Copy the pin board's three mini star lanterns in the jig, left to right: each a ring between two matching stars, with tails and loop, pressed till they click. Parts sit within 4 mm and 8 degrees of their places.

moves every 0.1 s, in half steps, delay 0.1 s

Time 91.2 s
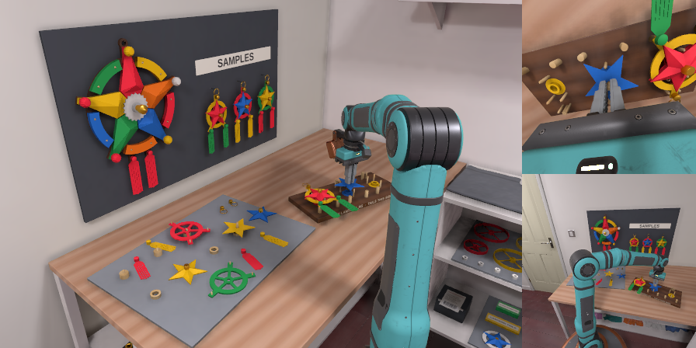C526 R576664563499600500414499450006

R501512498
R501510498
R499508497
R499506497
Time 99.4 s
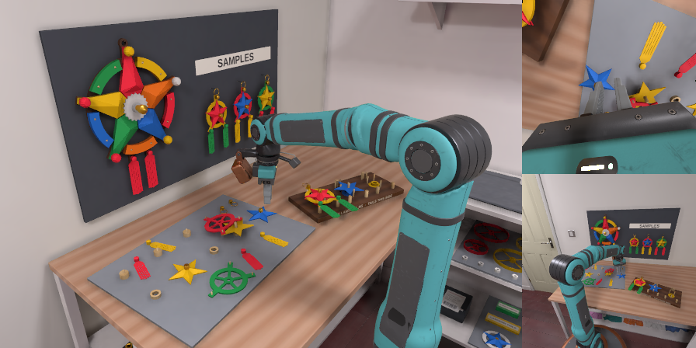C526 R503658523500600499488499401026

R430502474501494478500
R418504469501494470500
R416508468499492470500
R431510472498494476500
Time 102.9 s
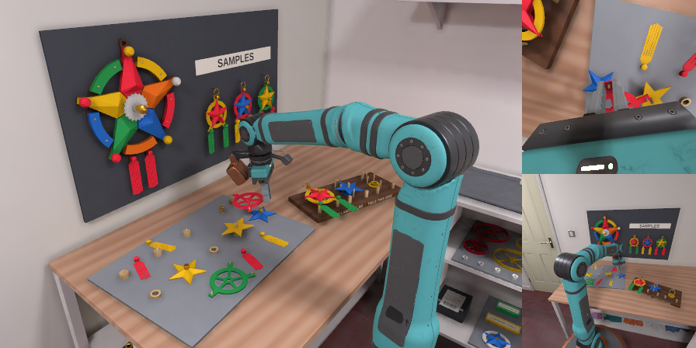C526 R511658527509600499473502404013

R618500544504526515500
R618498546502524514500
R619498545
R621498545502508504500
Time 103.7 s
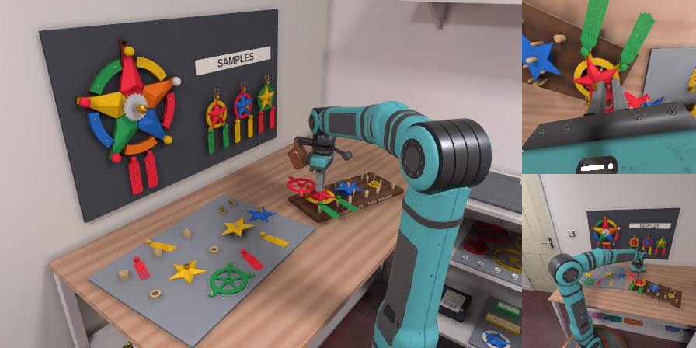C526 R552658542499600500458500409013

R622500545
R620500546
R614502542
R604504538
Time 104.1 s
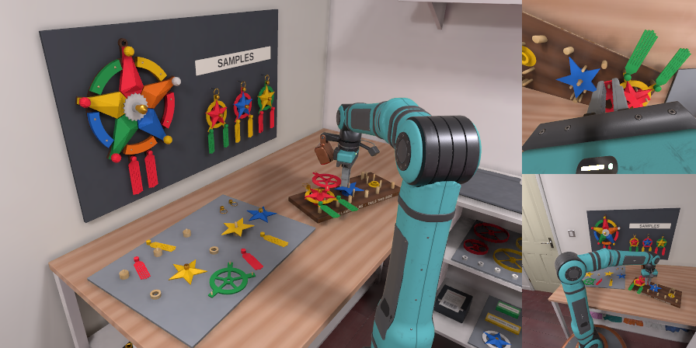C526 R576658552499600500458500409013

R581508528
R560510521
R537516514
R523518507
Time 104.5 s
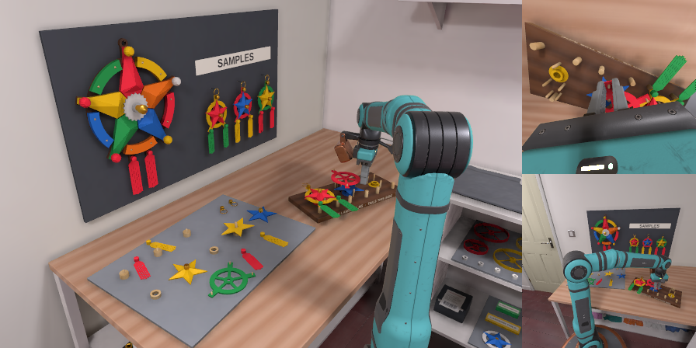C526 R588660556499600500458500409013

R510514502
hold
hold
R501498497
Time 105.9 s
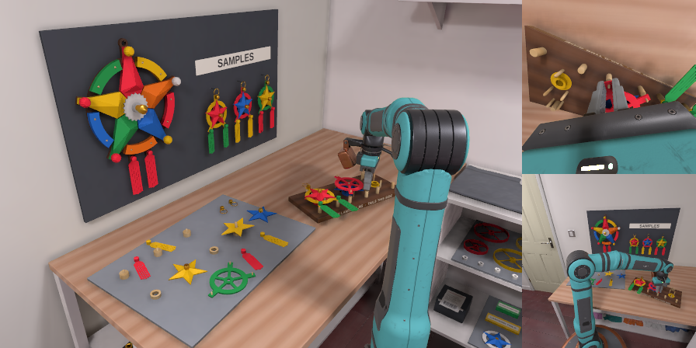C526 R590667557500600500459500409013

R501510497
R501508497
hold
hold
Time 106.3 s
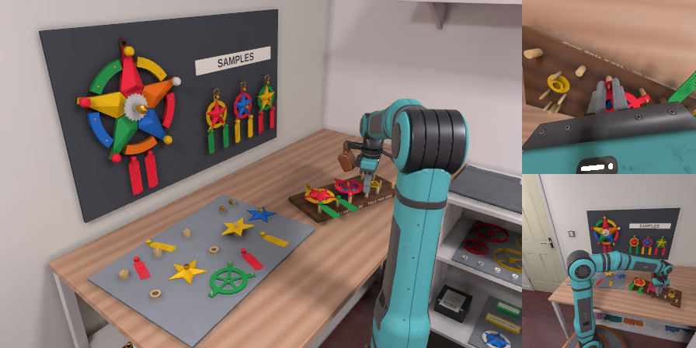C526 R590669557500600500459500409013

hold
R499498498500500500513
hold
hold
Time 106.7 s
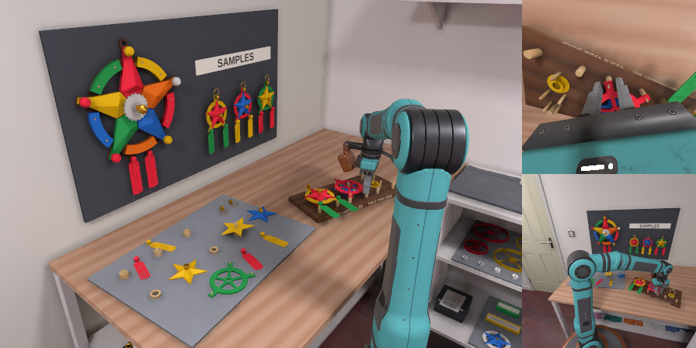C526 R590669557500600500459500409026

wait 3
R499478498
R491458495500500500503
R461444487
R427446478
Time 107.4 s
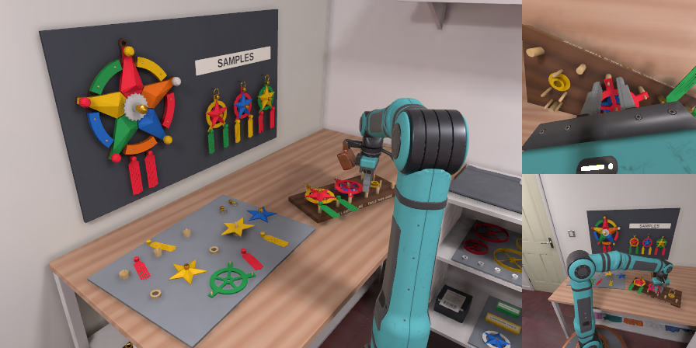C526 R589664557500600500459500409029

R396462470500502500500
R382476467
R374490465500504500500
R372496466
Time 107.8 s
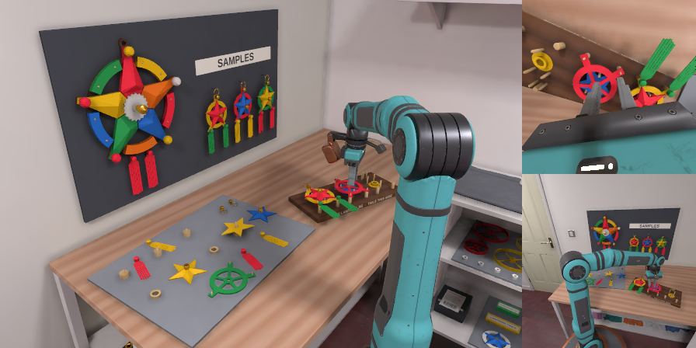C526 R570658552501600500458500409029

R371498465501504502500
R373498465499504503500
R372498464499504503500
R372498465499504503500
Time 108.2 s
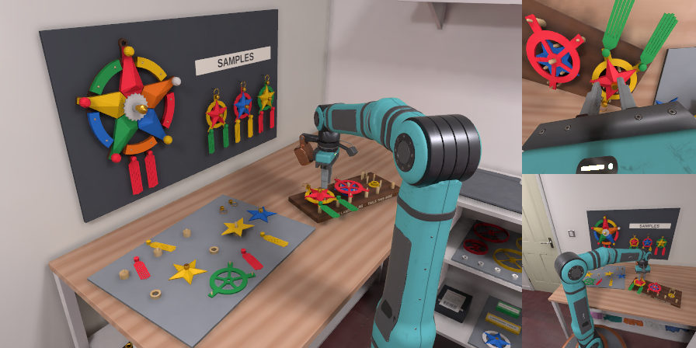C526 R544658545501600500456500410029

R371498465501504502500
R371498466501504502500
R372502464501504502500
R374506466
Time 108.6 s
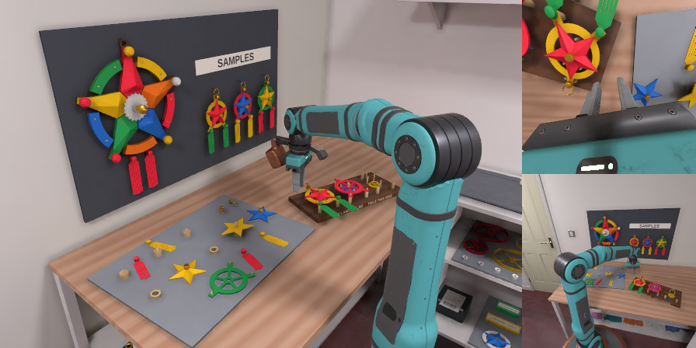C526 R520658539501600501454501411029

R381518467499504503500
R396528471
R425538479
R454540486
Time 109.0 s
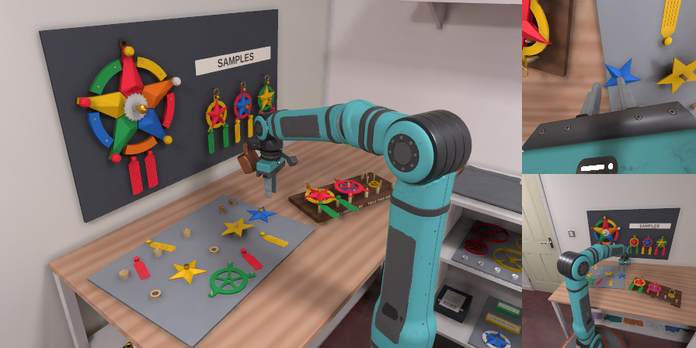C526 R502662535500600500452500412029

R478538494
R491532496
R498520496
hold
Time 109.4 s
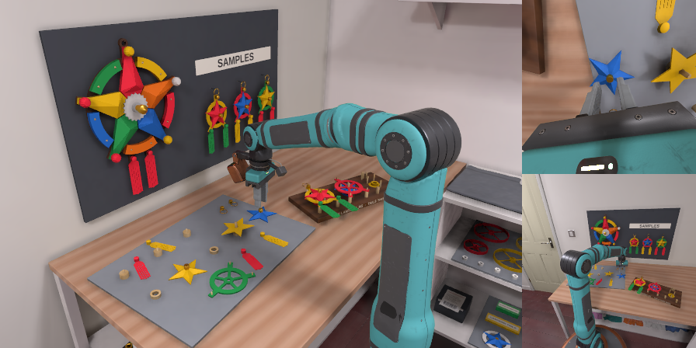C526 R498669534500600500452500412029

R501500497
hold
hold
R501506497
R501514497
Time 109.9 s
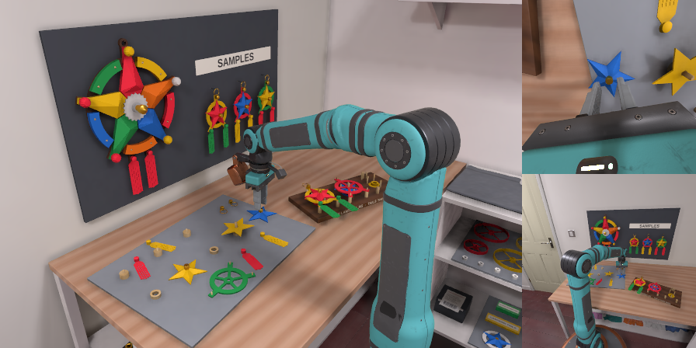C526 R498670534500600500452500412029

R501520497
R501518497
R501512497
R501506497
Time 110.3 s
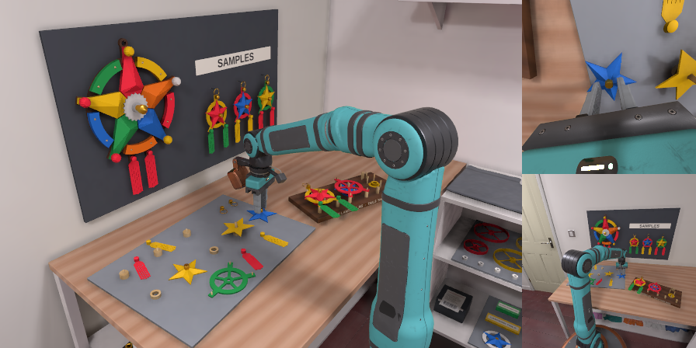C526 R498673533500600500452500412029

hold
hold
R502498499500500500478
hold
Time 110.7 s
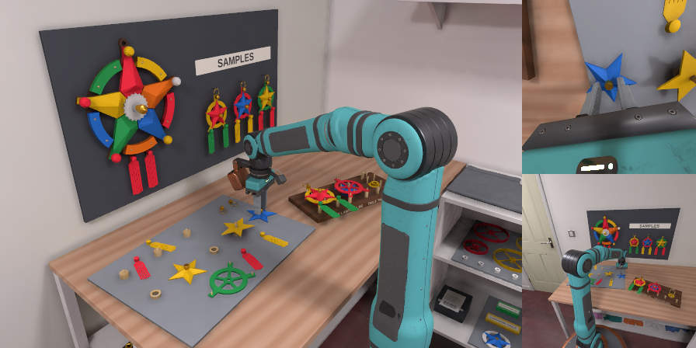C526 R498674533500600500452500412024

hold
hold
hold
hold
R501480497
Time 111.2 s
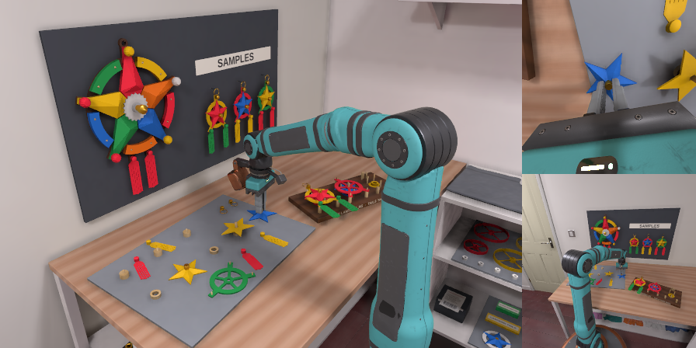C526 R498674534500600500452500412013

R504458498
R514430501
R530416509500502500500
R559420520500508500500
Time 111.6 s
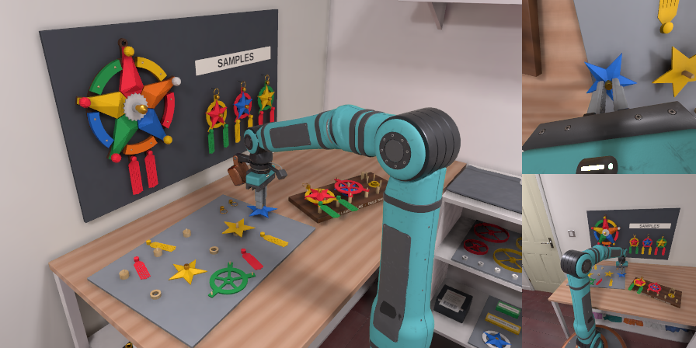C526 R499666534500600500452500412013

R583434530500514500500
R604458538502522499500
R611476541501524497500
R614492543501526497500
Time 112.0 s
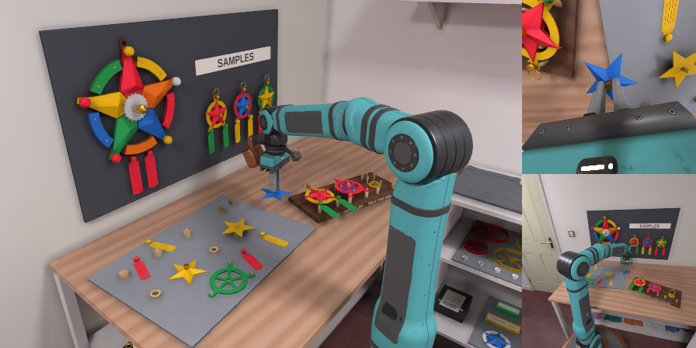C526 R514655540499600500443500418013

R613496542500528497500
R616498542502528499500
R616498541502528499500
R616500542501528499500
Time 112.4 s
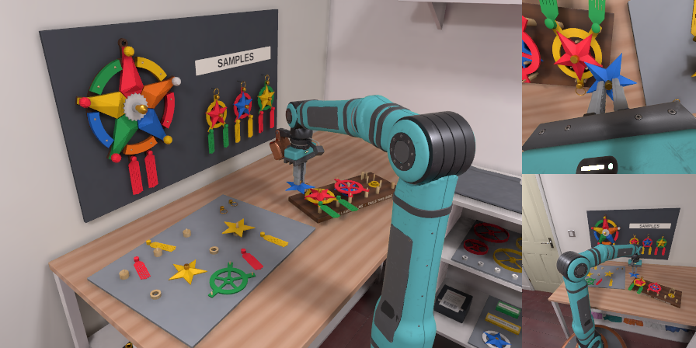C526 R535654548499600500430500428013

R615500543501528499500
R614500543501528499500
R615500543500526500500
R606502539500522497500
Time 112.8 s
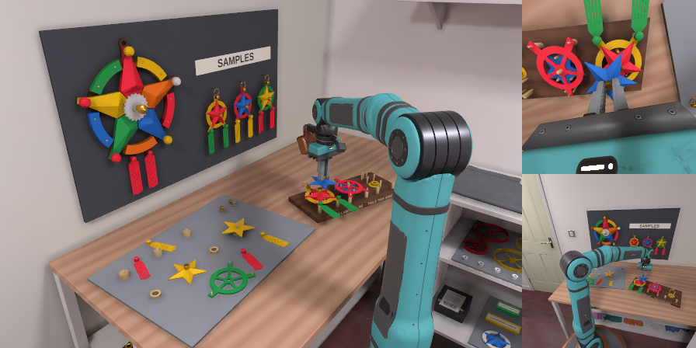C526 R558655557499600500417499444013

R593504534499516497500
R571506526
R553508520501504498500
R535512511
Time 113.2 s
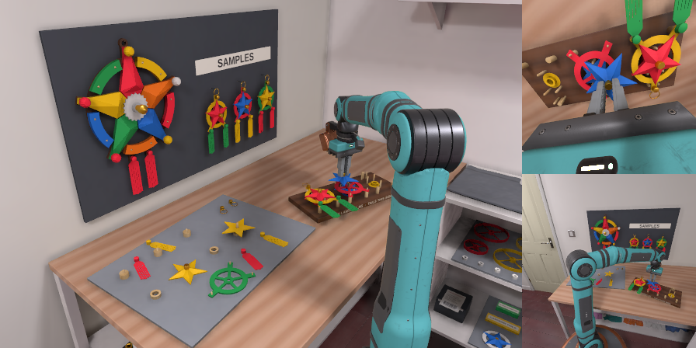C526 R572656562500600500414500450013

R522516506
R511512502
hold
hold
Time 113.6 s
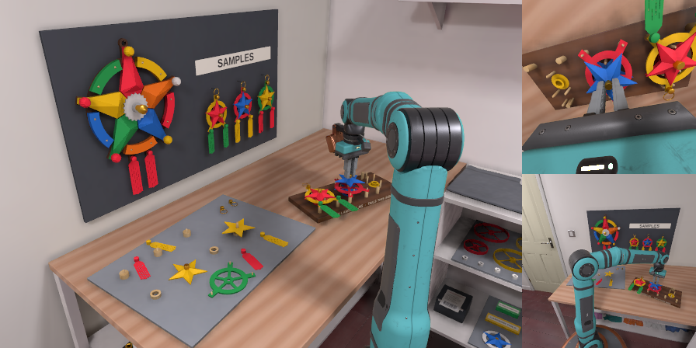C526 R576658564500600500413500450013

hold
R501502498
R501506498501500503500
R499512497
R499512497
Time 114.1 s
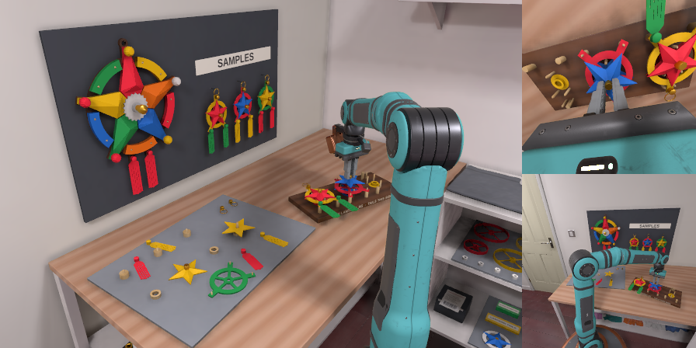C526 R576659564500600500413500450013

R499514497
R501514498
R502512497
R502510497
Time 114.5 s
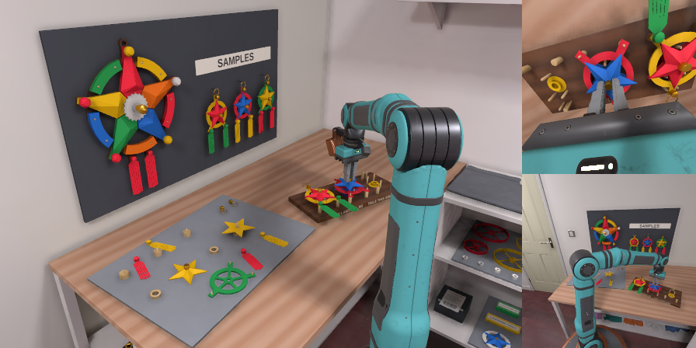C526 R575662564499600500413500450013

hold
hold
hold
R501510498
R501520498
